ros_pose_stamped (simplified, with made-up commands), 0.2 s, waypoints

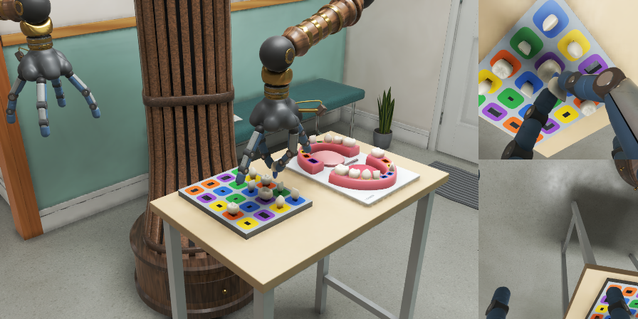R 556 -377 231, 0 0 -100, 0 100 0, 195, tips 0 -110 179, 109 0 179, 0 109 179, -109 0 179. L 746 189 131, 1 0 -100, 81 58 0, 8, tips 0 13 179, 125 0 173, 0 -15 178, -123 0 174. Base. Camera 1859 -44 689, -89 11 -43, 13 99 -2
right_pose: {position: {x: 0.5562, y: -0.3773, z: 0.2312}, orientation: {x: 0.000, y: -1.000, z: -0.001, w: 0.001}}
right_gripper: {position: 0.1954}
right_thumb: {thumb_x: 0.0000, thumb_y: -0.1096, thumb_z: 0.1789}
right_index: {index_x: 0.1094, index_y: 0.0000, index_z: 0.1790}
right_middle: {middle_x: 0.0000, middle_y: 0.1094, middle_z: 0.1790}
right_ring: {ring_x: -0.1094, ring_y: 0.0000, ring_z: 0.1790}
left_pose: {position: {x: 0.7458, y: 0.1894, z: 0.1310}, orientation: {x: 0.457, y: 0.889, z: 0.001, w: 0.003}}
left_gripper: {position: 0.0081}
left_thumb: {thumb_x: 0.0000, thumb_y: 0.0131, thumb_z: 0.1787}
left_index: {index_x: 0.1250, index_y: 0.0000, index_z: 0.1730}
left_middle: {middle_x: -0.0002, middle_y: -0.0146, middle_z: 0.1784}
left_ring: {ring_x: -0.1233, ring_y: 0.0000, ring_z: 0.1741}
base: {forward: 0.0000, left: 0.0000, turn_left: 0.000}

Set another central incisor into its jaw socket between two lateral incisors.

right_pose: {position: {x: 0.5564, y: -0.3775, z: 0.2314}, orientation: {x: 0.000, y: -1.000, z: 0.000, w: 0.001}}
left_pose: {position: {x: 0.7378, y: 0.2366, z: 0.1317}, orientation: {x: 0.448, y: 0.894, z: 0.001, w: 0.000}}
left_gripper: {position: 0.0000}
left_thumb: {thumb_x: 0.0000, thumb_y: 0.0032, thumb_z: 0.1734}
left_index: {index_x: 0.1207, index_y: 0.0000, index_z: 0.1752}
left_middle: {middle_x: -0.0002, middle_y: 0.0003, middle_z: 0.1697}
left_ring: {ring_x: -0.1203, ring_y: 0.0000, ring_z: 0.1756}
base: {forward: 0.0001, left: 0.0000, turn_left: 0.000}
